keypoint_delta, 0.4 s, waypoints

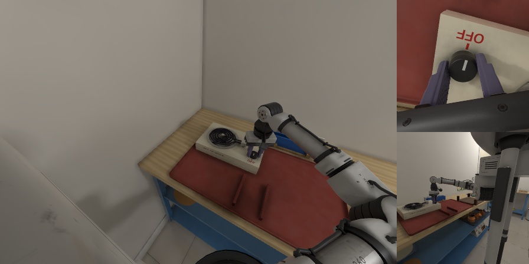R 256 487 436, 0 100 1, -100 0 6, 35. Base. Camera 568, 0 63 78, 100 0 0

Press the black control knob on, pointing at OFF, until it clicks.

R501509501464501500533501496 B500500500
